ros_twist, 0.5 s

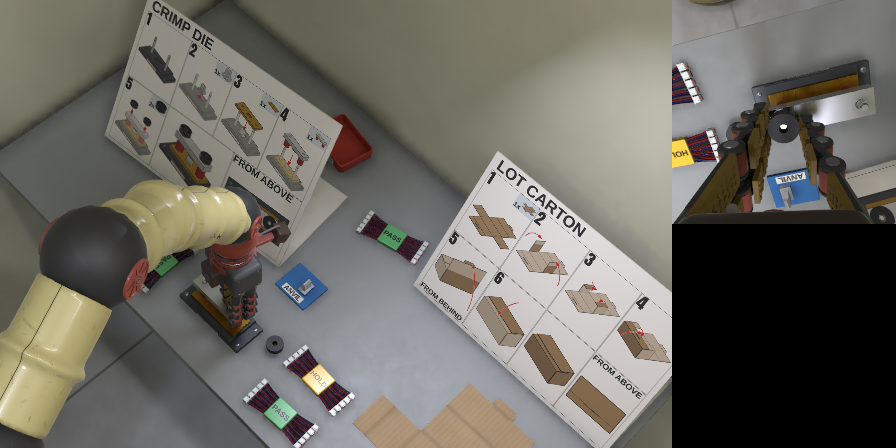R 595 -108 871, 0 0 -100, 65 76 0, 26. Base. Camera -167 -394 2489, 51 9 -86, 27 -96 6

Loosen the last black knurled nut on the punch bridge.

twist: {linear: {x: -0.001, y: 0.001, z: -0.001}, angular: {x: 0.00, y: 0.00, z: -0.37}}
gripper: {position: 0.041}
cmd_vel: {linear: {x: 0.000, y: 0.000}, angular: {z: 0.000}}
